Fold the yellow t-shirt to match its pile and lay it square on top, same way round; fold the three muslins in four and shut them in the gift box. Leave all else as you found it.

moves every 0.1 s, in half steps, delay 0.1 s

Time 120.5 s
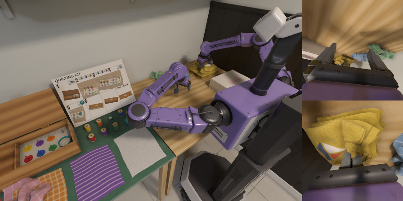C542 R606665537514594532420530448008e659582471 L549649447526585546412500548094e486615355

R491510495526500457500e411508477
R491508495526500457500e411512475
R491506495526500457500e413518473
R491506495526500457500e413526473
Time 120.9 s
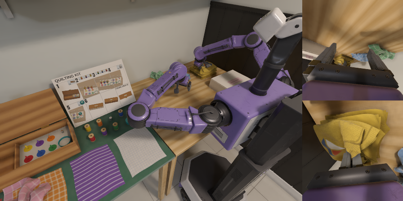C542 R605665536535582545430555454008e646582467 L549649447526585546412500548094e486615355

R493506495526500457500e417530473
R494506497524500459500
R496504498517500470500
R498504498510500483500
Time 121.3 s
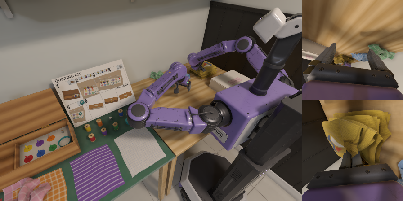C542 R604666535552565556446575463008e633586462 L549649447526585546412500548094e486615355

hold
hold
hold
hold
